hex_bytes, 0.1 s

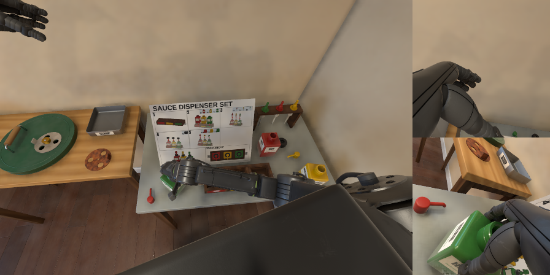R -134 671 257, 0 100 0, -79 0 61, 65, tips 14 1 105, 17 78 106, 3 79 105, -11 78 102, -24 80 89. L -308 156 357, 73 58 35, 44 -2 -90, 81, tips 13 10 103, 18 -89 104, 3 -89 105, -11 -90 102, -24 -88 86. Base. Head -20 56. Camera 767, 0 83 56, 100 0 0

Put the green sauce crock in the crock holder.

7D57F279B8038017E460E800800800800800800800800800800800800800800800800800800800800800000800800800800800800800800800800800800800800800800800800800800
